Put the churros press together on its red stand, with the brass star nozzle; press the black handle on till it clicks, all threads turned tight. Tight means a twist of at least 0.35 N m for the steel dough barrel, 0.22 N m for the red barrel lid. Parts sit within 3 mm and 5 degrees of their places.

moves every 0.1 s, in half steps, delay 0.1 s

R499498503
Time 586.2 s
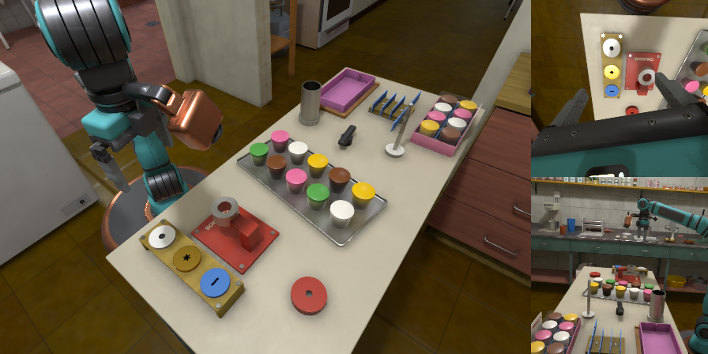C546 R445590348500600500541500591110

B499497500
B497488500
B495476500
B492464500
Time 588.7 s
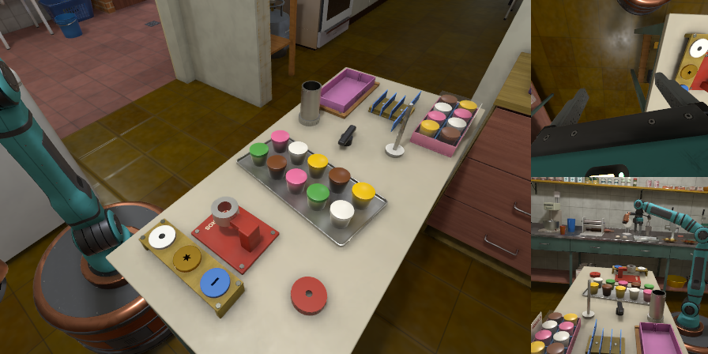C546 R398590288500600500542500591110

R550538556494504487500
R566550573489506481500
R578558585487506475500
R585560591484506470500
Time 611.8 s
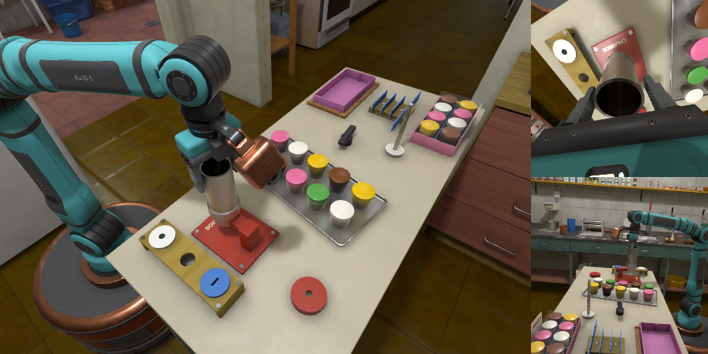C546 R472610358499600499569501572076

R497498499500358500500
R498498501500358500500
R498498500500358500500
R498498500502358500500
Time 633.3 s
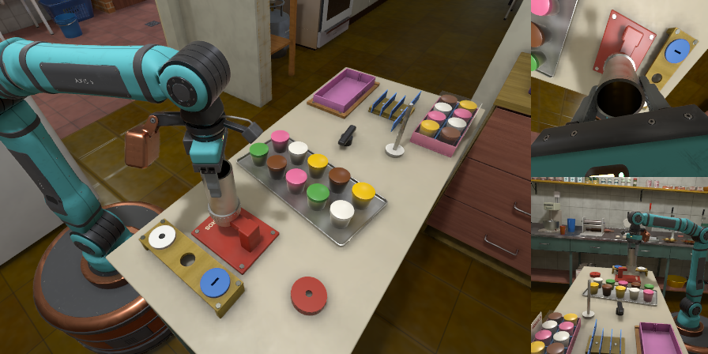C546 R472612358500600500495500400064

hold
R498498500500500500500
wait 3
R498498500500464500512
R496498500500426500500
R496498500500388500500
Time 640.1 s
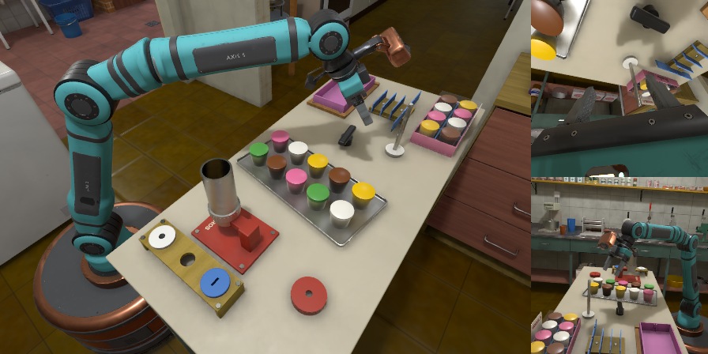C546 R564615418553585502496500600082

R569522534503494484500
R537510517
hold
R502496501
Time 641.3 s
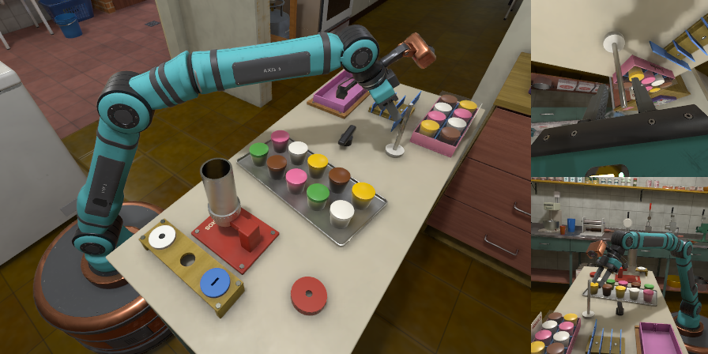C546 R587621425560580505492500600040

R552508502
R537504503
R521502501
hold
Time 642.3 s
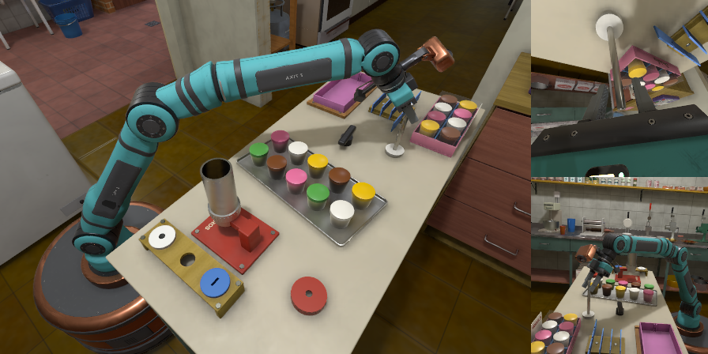C546 R597624426560580505492500600040

hold
hold
hold
R496492499
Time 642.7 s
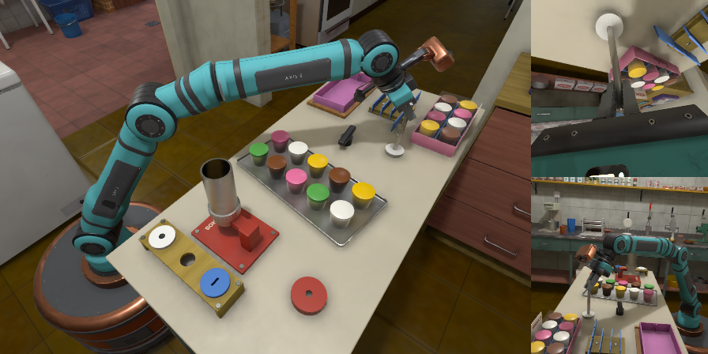C546 R597624426561579505492500600012

R496474499
R491450495500502500500
R471420485500504500500
R449398471500506500500
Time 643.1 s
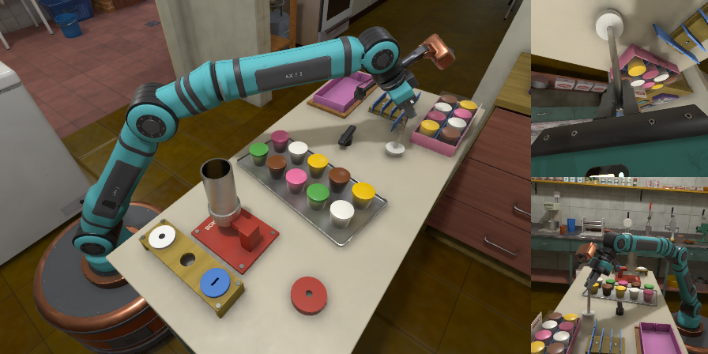C546 R597621426561579505492500600011

R423388458498508499500
R406388447498508499500
R395398442500510500500
R388406437500510500500
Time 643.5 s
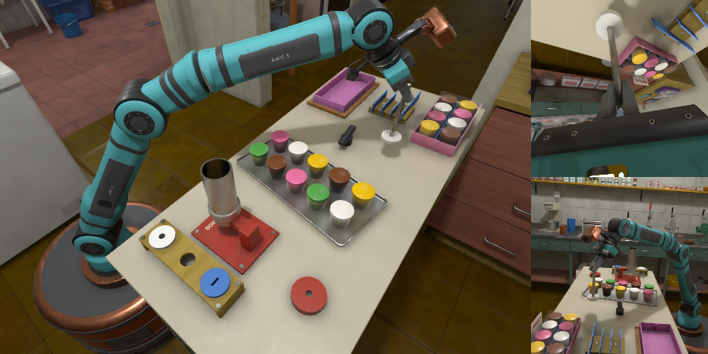C546 R587604420561579502496500600011

R382414435500512500500
R380418433500512500500
R377422432500514500500
R377424431500514500500
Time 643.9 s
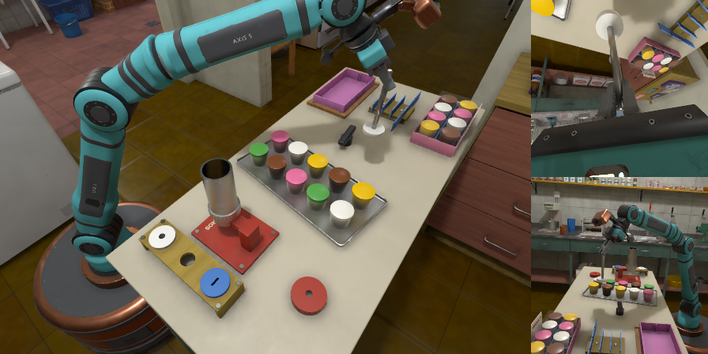C546 R568589409561579498503500600011

R376428431500514500500
R375430432500514500500
R373434430500516502500
R370438428500516502500
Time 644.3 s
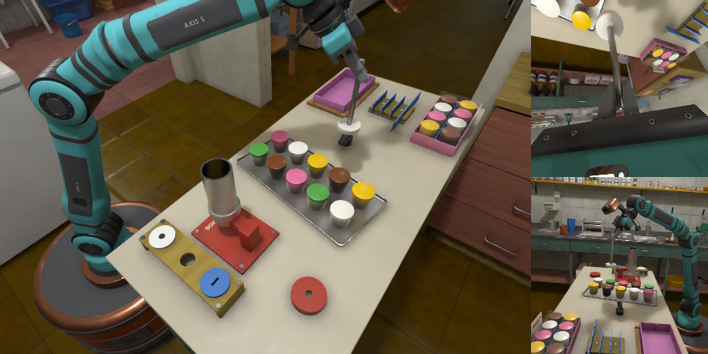C546 R547578398561579494511500599011

R371440428500516500500
R369444427500514500500
R368446426500514500500
R367450426498514500500
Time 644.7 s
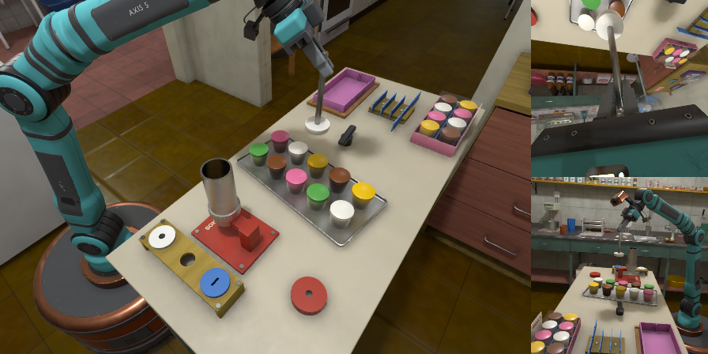C546 R526568386560579489520499598011

R366456425498514502500
R364460426498512500500
R365468424500512500500
R364476427500510500500
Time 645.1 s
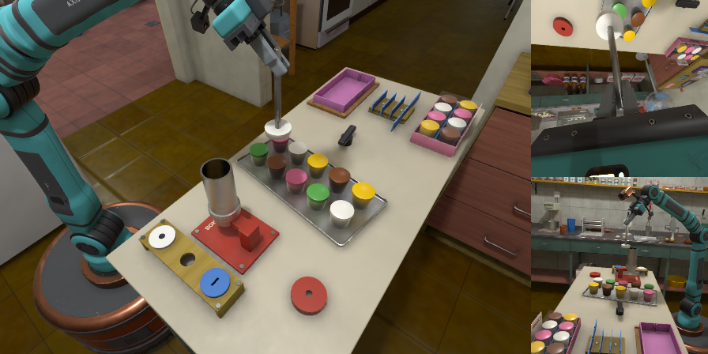C546 R504560373559579484527500596011

R369496429500510502500
R378516434500508502500
R410538452
R444546471498504500500
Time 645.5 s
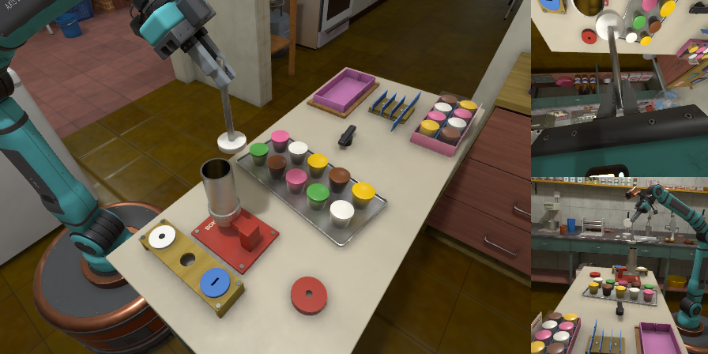C546 R482559361558579481532499595011

R477538490
R494520496
R496504500
hold
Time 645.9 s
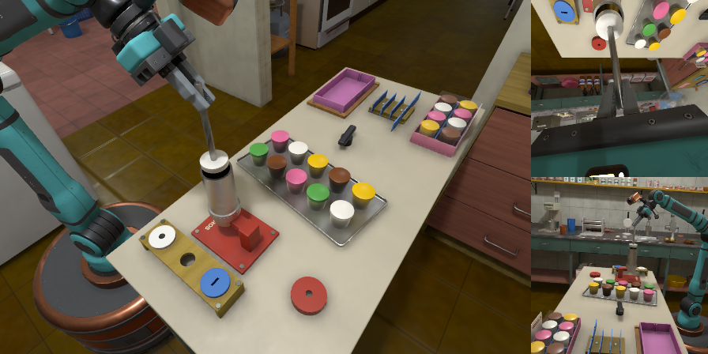C546 R475566357557579479534500594011

hold
hold
R498508502
R500520502
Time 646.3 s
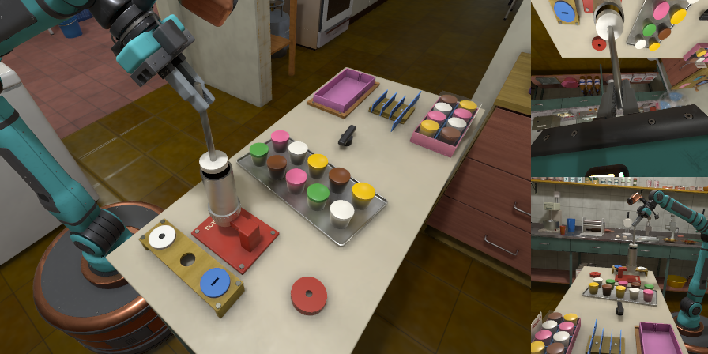C546 R475566357557579479534500594011

R500530502
R498538500
R498554500
R496572500
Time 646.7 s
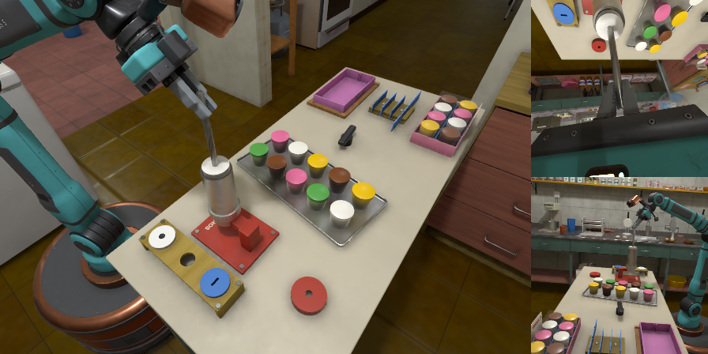C546 R475570357557579479534500594011

R498586502
R496592502
R496588502
R498582500
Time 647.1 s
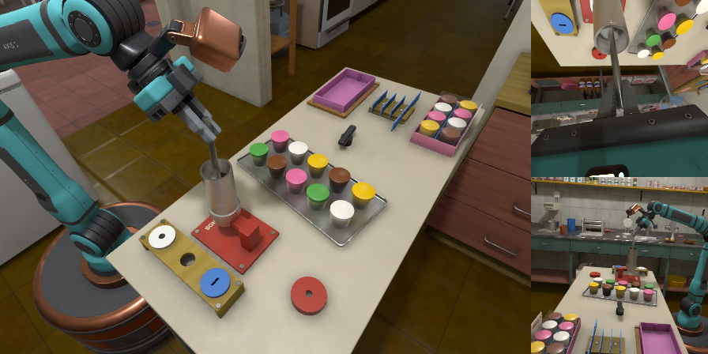C546 R475584357557579479534500594011

R498562500
R498542500
R496520500
hold
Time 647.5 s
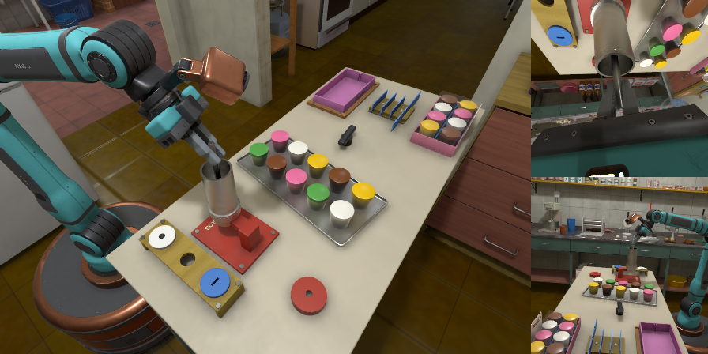C546 R475596357557579479534500594011

hold
R498498502
hold
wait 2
R498498500502500500540
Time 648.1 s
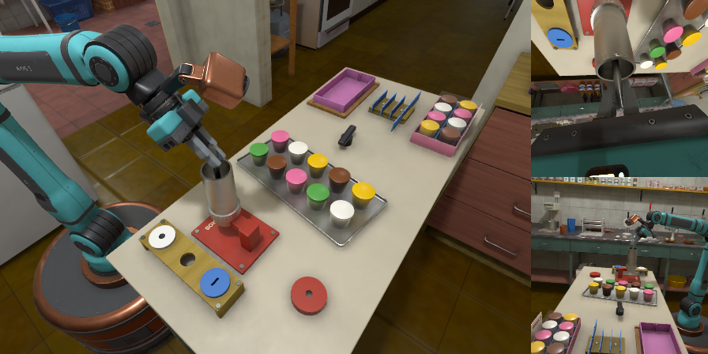C546 R475597357557579479534500594011

R498498500502500500540
R498498500500500500540
R498498500500500500540
R498498500500500500540
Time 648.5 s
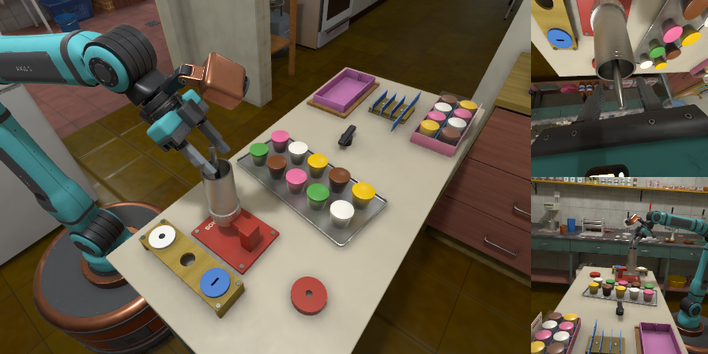C546 R475597357557580480534500594064

R498498500500500500524
hold
hold
R496494502
R492474503
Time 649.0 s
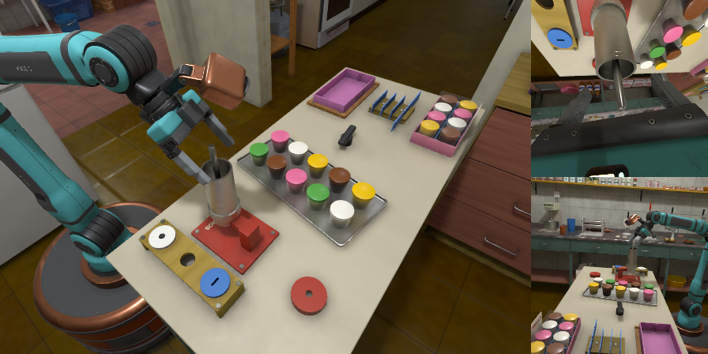C546 R475597357557580480534500594098

R488452503
R492432497502496504500
R505428486503490510500
R533448463506480520500
